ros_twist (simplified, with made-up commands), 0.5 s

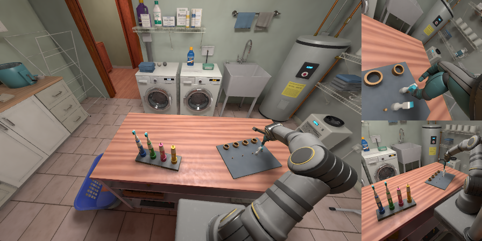R 525 -318 109, 0 0 -100, 65 -76 0, 14, tips 12 21 105, 13 58 106, 5 37 62. Base. Camera 22 165 724, 73 6 -68, 9 -100 0

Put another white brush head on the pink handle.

twist: {linear: {x: 0.000, y: -0.001, z: -0.031}, angular: {x: 0.00, y: -0.02, z: 0.00}}
gripper: {position: 0.003}
thumb: {thumb_x: 0.000, thumb_y: 0.016, thumb_z: 0.000}
index: {index_x: 0.000, index_y: -0.016, index_z: 0.000}
middle: {middle_x: 0.000, middle_y: 0.000, middle_z: 0.000}
cmd_vel: {linear: {x: 0.000, y: 0.000}, angular: {z: 0.000}}
